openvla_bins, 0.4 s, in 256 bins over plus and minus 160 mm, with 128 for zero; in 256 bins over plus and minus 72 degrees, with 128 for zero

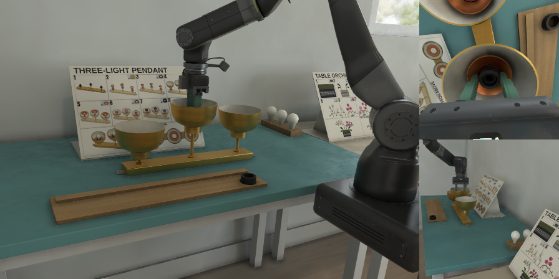R -48 -75 1135, -5 95 29, 36 29 -89, 43. Base. Camera 416, 6 -96 -29

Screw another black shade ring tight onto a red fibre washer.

128 128 128 128 131 129 82 128 128 128
